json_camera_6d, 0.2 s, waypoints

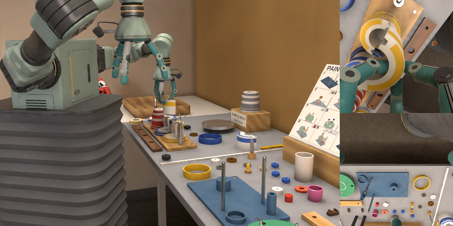R -93 -100 962, 2 98 21, 22 -21 95, 142, tips 0 -82 147, 71 41 147, -71 41 147. L -24 -53 1561, 2 98 21, -22 21 -95, 19, tips 0 17 146, 16 -9 147, -15 -8 146. Base. Camera 473, -2 -98 -21
{"right": {"position": [-0.093, -0.100, 0.962], "rotation": [-0.975, -0.029, 0.218, 0.220, -0.210, 0.953], "gripper": 0.142, "thumb": [0.000, -0.082, 0.147], "index": [0.071, 0.041, 0.147], "middle": [-0.071, 0.041, 0.147]}, "left": {"position": [-0.024, -0.053, 1.561], "rotation": [0.975, 0.027, -0.221, -0.222, 0.211, -0.952], "gripper": 0.019, "thumb": [0.000, 0.017, 0.146], "index": [0.016, -0.009, 0.147], "middle": [-0.015, -0.008, 0.146]}, "base": [0.000, 0.000, 0.000]}

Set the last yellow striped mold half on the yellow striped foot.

{"right": {"position": [-0.093, -0.100, 0.961], "rotation": [-0.975, -0.028, 0.219, 0.220, -0.211, 0.953], "gripper": 0.142, "thumb": [0.000, -0.082, 0.147], "index": [0.071, 0.041, 0.147], "middle": [-0.071, 0.041, 0.147]}, "left": {"position": [-0.028, -0.025, 1.570], "rotation": [0.971, 0.030, -0.238, -0.238, 0.213, -0.948], "gripper": 0.005, "thumb": [0.000, 0.007, 0.142], "index": [0.002, 0.000, 0.139], "middle": [-0.003, -0.004, 0.140]}, "base": [0.000, 0.000, 0.001]}
